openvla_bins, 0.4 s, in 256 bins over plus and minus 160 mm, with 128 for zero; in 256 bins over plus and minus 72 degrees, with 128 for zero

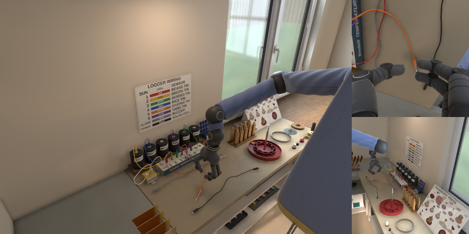R 153 307 1192, -15 84 52, 73 45 -52, 22, tips 0 -23 159, 15 22 160, -15 21 160. Base. Camera 937, -3 -89 -46

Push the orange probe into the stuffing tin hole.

114 171 118 118 92 96 37 128 128 128 128 128 128 128 128 128 128 128 128
